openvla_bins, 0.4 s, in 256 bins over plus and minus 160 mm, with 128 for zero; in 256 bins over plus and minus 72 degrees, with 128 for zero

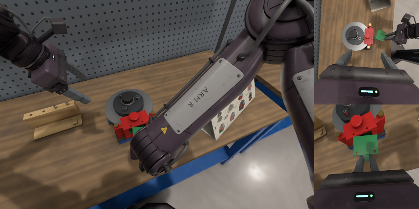R -52 150 556, -24 10 96, 97 -1 24, 18. L -213 -51 422, 37 39 84, 38 77 -52, 89. Base. Head 0 50. Camera 653, 0 -63 -77

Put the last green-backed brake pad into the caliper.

123 140 148 136 134 112 0 116 116 115 130 101 136 207 128 128 128 128 128
